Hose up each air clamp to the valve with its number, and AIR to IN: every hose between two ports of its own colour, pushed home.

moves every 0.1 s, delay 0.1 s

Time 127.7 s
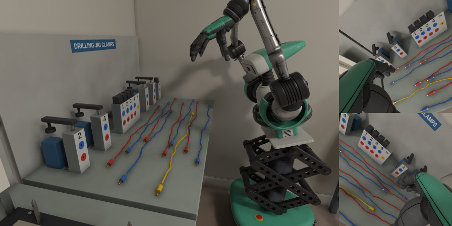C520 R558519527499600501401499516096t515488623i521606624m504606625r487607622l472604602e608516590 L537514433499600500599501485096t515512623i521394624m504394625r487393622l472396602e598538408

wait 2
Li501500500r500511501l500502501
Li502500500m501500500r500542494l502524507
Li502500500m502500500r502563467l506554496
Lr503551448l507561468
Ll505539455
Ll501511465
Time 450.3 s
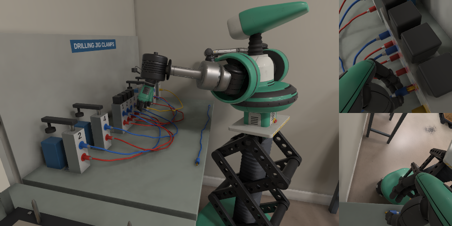C520 R579574597484596521576526441025t515527624i523566625m506567625r490540566l479539559e646519591 L459589515477587544523461589008t514466624i523442626m506443625r490457556l478458551e486524435

L503499499
L503500499
L502502500
L499501500
L497500501
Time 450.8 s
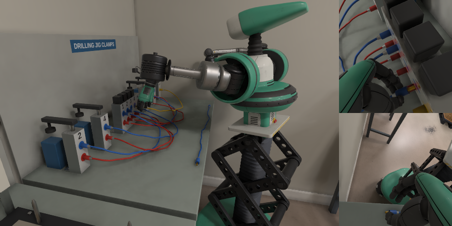C520 R579575597484596521576526440025t515527624i523566625m506567625r490540566l479539559e646519591 L460589515477587544523461589008t515466624i523442626m506443625r490457556l478458551e486524435

L496500501
L497500501
hold
L497499501
hold
hold
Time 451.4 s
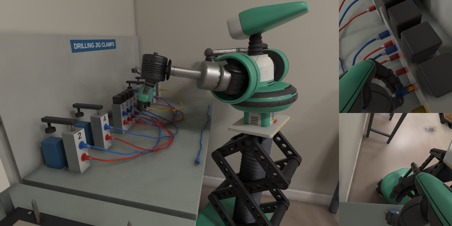C520 R579574597484596521576526441025t515527624i523566625m506567625r490540566l479539559e646519591 L459589515477587544523461589008t514466624i523442626m506443625r490457556l478458551e486524435

L501499500
L503499499
L503497499e501494499
L502495499e501494500
L499495500
L497499501
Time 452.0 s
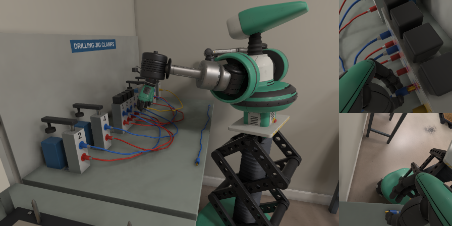C520 R578574597484596521576526441025t515527624i523566625m506567625r490540566l479539559e646519591 L460588515477587544523461589008t515466624i523442626m506443625r490457556l478458551e486523435

L496499502
L497500501
hold
hold
hold
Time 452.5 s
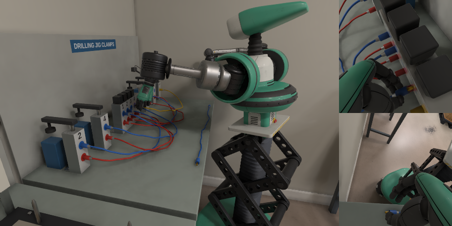C520 R579575597484596521576526441025t515527624i523566625m506567625r490540566l479539559e646519591 L458588515477587544523461589008t515466624i523442626m506443625r490457556l478458551e486523436

L498498501498499494500
L497495501497499489500
L496494502497499487500
L494494502497499487500
L493494503497499487500
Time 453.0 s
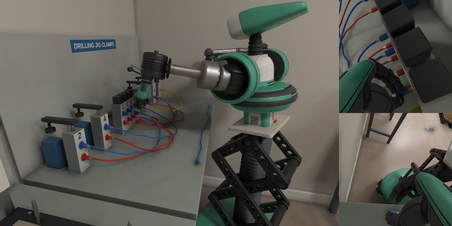C520 R579574597484596521576526441025t515527624i523566625m506567625r490540566l479539559e646519591 L458586515488590541517461591008t515466624i523442626m506443625r490457556l478458551e486523438

L493495503497499487500
L494496502499499492500
hold
L499499501500500500500
hold
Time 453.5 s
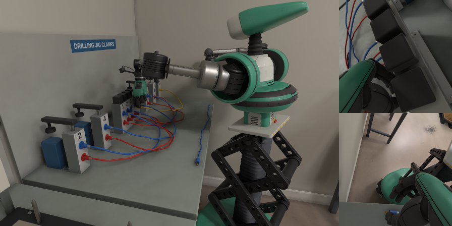C520 R579575597484596521576526441025t515527624i523566625m506567625r490540566l479539559e646519591 L457585516503592538508462592008t515466624i523442626m506443625r490457556l478458551e486523443

hold
L496499503500496499500t504467485i497520492m499515492
L493498505500491498500t505463481i496522490m499518490
L489497508500488498500t506462481i495523490
L487496510500488498500
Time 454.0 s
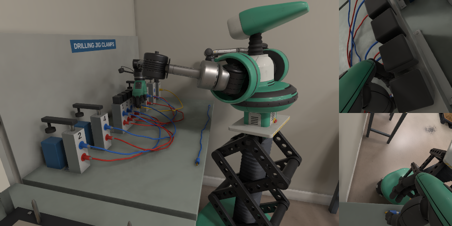C520 R579574597484596521576526441025t515527624i523566625m506567625r490540566l479539559e646519591 L456585516503593537502462593008t514465624i527442626m506442625r490457556l478458551e486524445

L487496510501492499500t509463481i491521491
L487497508502498502500
L487498506503506505500i492524489m506523488
L488499503503512507500
L489500502503514507500
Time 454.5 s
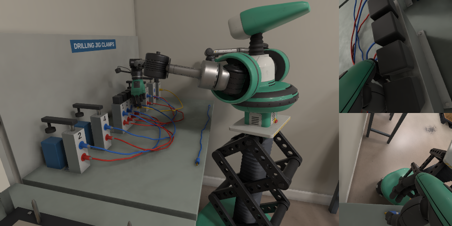C520 R579574597484596521576526441025t515527624i523566625m506567625r490540566l479539559e646519591 L454584517501593537495463593006t506458622i524439627m498436627r490457556l478458551e487524448

L490499501502513506500
L489498502502506504500
L490497503501499501500
L495498502500498500500
L501500500500500500500
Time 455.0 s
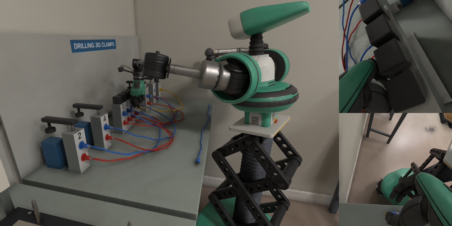C520 R580574597484596521576526440025t515527624i523566625m506567625r490540566l479539559e646519591 L454584517502592539509461592006t510460622i527439627m501438627r490457556l478458551e486524444

L504500499500501500500m503524487
L505501498499501500500
hold
hold
L501500500t506465481m497524487
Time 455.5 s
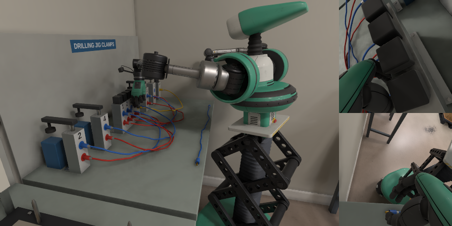C520 R578575597484596521576526440025t515527624i523566625m506567625r490540566l479539559e646519591 L455584516502592538508462592006t514461623i530441627m508439627r490457556l478458551e486524443

hold
Li489524490
Lt504475488i491517493m498517491r500501502l500501501
Lt502495498i494505497m499504496r500502506l501501503
Lt501510501i495493499m500495498r500501506l501502507
Lt502512501i498492499m501493498r500502508l501502506
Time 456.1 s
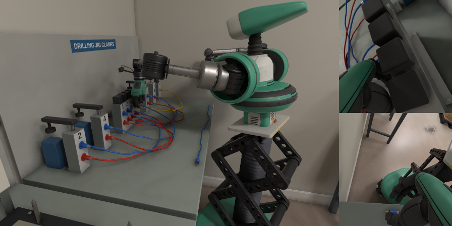C520 R578575597484596521576526441025t515527624i523566625m506567625r490540566l479539559e646519591 L455584516502593538508462592008t514463623i526440626m505440626r490459559l478459553e486524443

Lt501512501i499492499m501493499r500501505
Lt500506500i499497499m500497500r500501503l500500502
Lt500501500i499500500r500500501l500500502
Ll500500501
Lt500499500
L501498499t500499500
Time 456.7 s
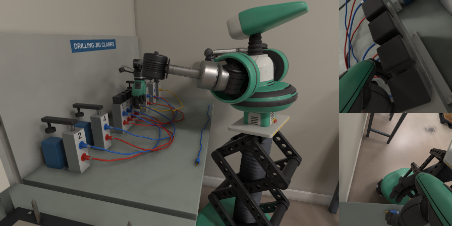C520 R579575597484596521576526441025t515527624i523566625m506567625r490540566l479539559e646519591 L456585516502593538509462592026t515474624i524433625m506433625r490460566l479461560e486524443

L503490499
L508482498
L524477494
Re500500500 L540478489e502488480
L550482486e502490479
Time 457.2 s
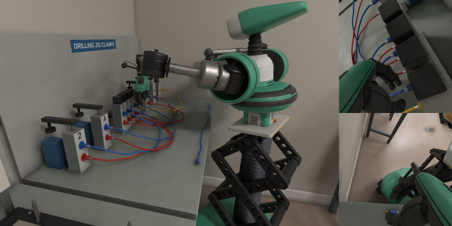C520 R578575598484596521576526440025t515527624i523566625m506567625r490540566l479539559e646519591 L462577515502593538509462592025t515473624i524433625m506433625r490460566l479461559e486522441

L551488486e502493482
L533495490
L513499496
hold
L500500501500500499500
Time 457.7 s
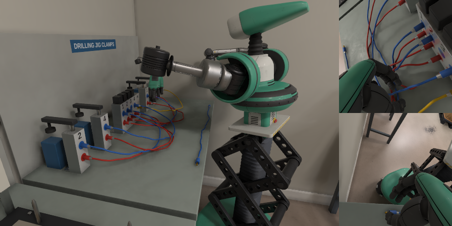C520 R579575597484596521576526440025t515527624i523566625m506567625r490540566l479539559e646519591 L479573510502593538509462592025t515473624i524433625m506433625r490460566l479461559e487518433

R499501498 L502500500
R495508491499495497500 L512500498499498500500
R489517482497490493500 L523500496498497501500
R485523477496487490500 L533500495497496501500
R483525475496486490500 L539500494496495501500
